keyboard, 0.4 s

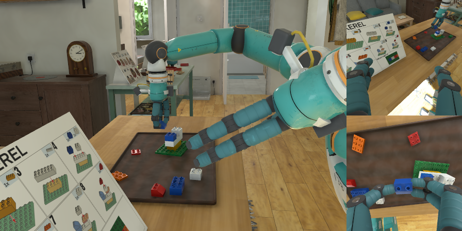R -50 304 960, 1 100 1, 20 -1 98, 26, tips 0 -23 129, 12 20 130, -12 20 130. L 85 142 397, -55 58 60, 74 2 67, 126, tips 0 75 145, 12 -74 147, -12 -74 147. Base. Camera 423, -1 27 96, 100 3 0

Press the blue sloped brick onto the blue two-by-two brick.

R> d5 r4 w12 q17 x15
